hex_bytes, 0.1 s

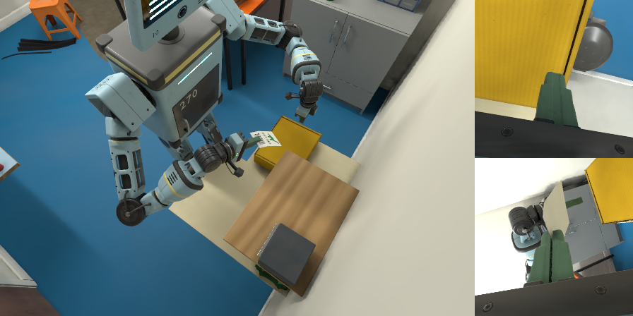R 42 838 509, 78 34 52, -29 94 -19, 0. L 265 1028 730, 0 100 -1, 56 1 83, 0. Base. Camera 1936, -3 89 46, 100 3 0

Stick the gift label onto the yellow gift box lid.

7C589A8E78027867D1FFF800800800800800800FFF800800800
